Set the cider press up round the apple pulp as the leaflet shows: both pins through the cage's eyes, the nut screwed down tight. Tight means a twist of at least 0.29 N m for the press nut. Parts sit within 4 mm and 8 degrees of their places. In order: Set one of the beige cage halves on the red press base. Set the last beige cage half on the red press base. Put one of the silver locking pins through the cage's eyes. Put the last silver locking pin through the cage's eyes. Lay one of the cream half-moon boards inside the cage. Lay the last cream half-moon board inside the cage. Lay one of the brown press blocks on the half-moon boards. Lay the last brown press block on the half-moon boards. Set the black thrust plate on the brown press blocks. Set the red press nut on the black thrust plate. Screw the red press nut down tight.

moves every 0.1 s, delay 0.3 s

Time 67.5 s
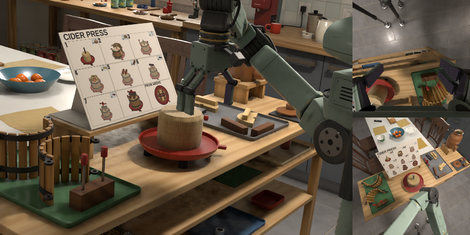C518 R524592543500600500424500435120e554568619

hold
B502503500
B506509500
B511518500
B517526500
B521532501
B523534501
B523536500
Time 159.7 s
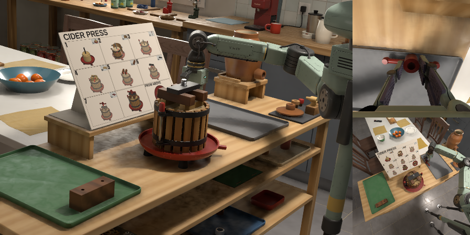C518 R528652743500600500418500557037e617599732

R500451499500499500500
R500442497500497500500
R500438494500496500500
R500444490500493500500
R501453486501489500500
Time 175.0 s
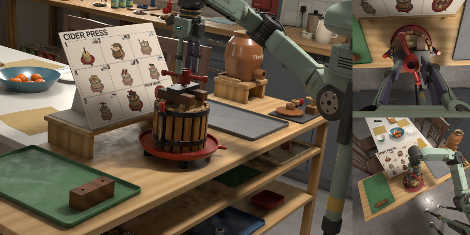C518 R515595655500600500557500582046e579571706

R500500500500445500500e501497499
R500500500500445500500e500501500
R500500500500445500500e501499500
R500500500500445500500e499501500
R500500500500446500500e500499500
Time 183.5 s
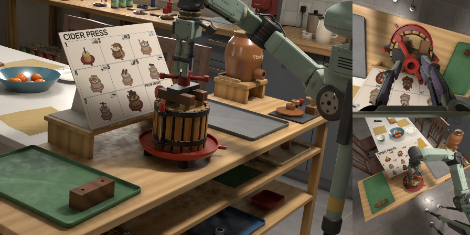C518 R515596655500600500460500408046e579573707

hold
R500505500500499500500
R500509500500497500500e504498502
R500508500e506494501
R500505500500500500460e505493500
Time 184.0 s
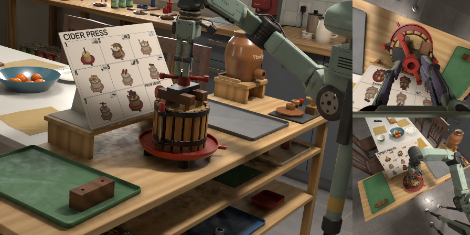C518 R515597655500600500465500406046e578573707

R500503500500500500460
R500501500500500500460
R500500500500500500460
hold
hold
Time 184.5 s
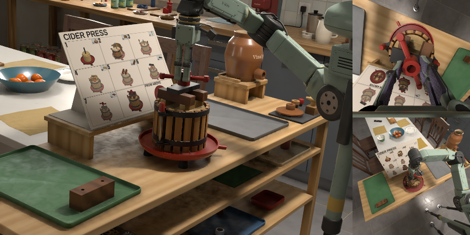C518 R515600655500600500467500406037e580571707

R500500500500502500500
R500500500500513500500
R500500500500526500500
R500500500500540500500
R500500500500551500500
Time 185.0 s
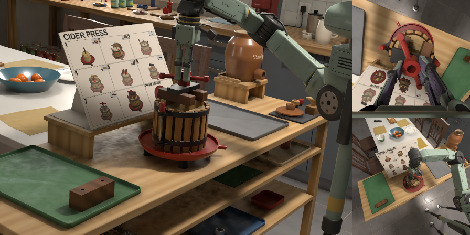C518 R515600655500600500463500407036e581571707

R500500500500555500500e507489498
R500500500500555500500e504494499
R500500500500556500500e501500500
R500500500500555501500e501501501
R500500500500555501500e500501501
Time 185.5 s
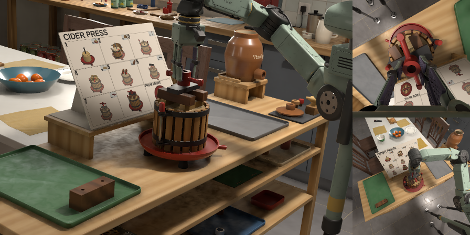C518 R515600655500600500406500467036e584565706

R500500501500556500500e500501501
R500500501500555500500e502499500
R500500501500555500500e500501501
R500500501500555500500e501499500
R501500501500555500500e500501500
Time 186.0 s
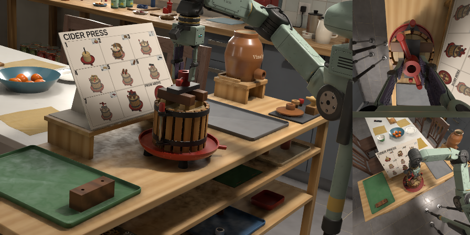C518 R515600655500600500425500566036e584565706

R501500501500556500500e500502501
R501500501500556500500e500500500
R501500500500555500500e499501501
R501500500500556500500e501499500
R501500500500555500500e500501501
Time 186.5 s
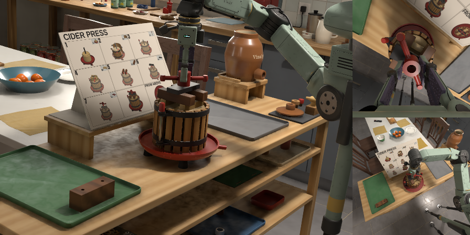C518 R514601655500600500520500598036e584565706

R501500500499555500500e500501501
R501500500499556500500e501501501
R501500500500553500500e503497499
R501500500500546500500e500502501
R501500500500534500500
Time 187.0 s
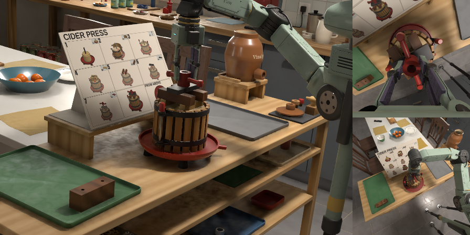C518 R514601655500600500595500531036e584565706

R501500500500524500500
R501500500500519500500
R501500499500515500500e502498500
R501500499500511500500
R500500499499507500500
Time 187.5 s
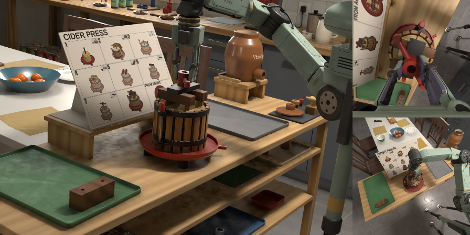C518 R515601655500600501593500464036e585564706

R500500499
hold
R500500499500503499500
hold
R500500499499503500521
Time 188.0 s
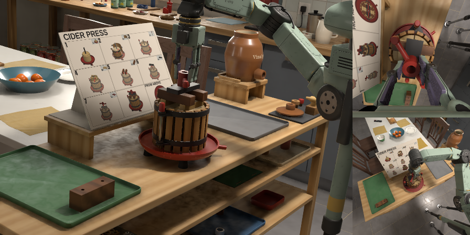C518 R515601655499600500589501454037e586563706

hold
hold
hold
hold
hold
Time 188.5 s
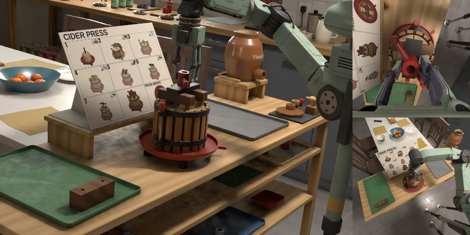C518 R515601655499600500588500452047e586563706

R500499500
R500494500
R500487500500500500540
R501476499501500500540
R504467498501500500540
R513469496500500500540
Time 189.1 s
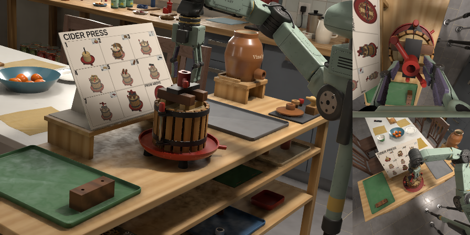C518 R515600655500600500587500451058e586563706

R524478494500500500540e512493502
R533488492500500500539e517497508
R537496491e521498510
R532500492e518498509
R524501494
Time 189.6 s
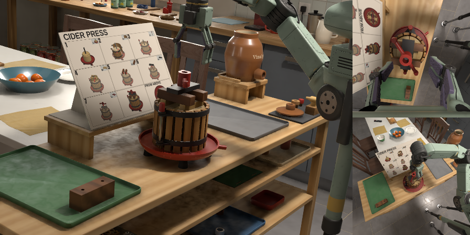C518 R521586653499600500587501451089e589557703

R515501496
R509501497
hold
R501500500
hold
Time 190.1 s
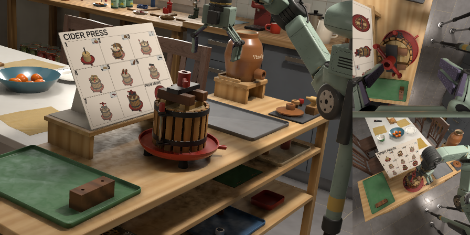C518 R536585650499600501587501451120e598555707

hold
hold
hold
hold
hold
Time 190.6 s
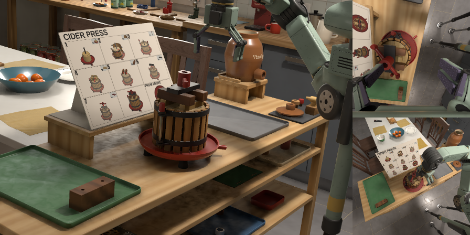C518 R537585650499600500587501451120e598555708

hold
hold
hold
hold
hold
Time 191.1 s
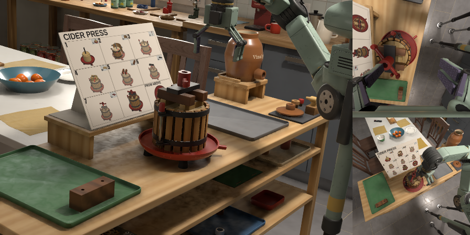C518 R537585650500600500587501451120e598555708

done
